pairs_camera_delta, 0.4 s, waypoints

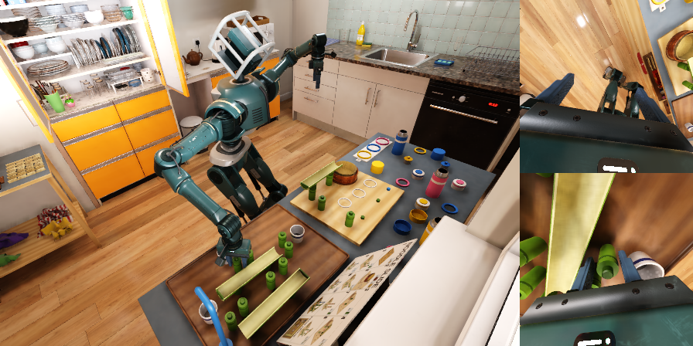R -82 332 957, 7 78 62, -98 -5 18, 43. L 308 -496 1422, 7 79 61, -5 62 -79, 110. Base. Camera 896, -6 -78 -62

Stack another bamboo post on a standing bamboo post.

R: position x=+0 y=+0 z=+0 grip=-19 | L: position x=+0 y=+0 z=+0 | base forward=+0 left=+0 turn_left=+0.0
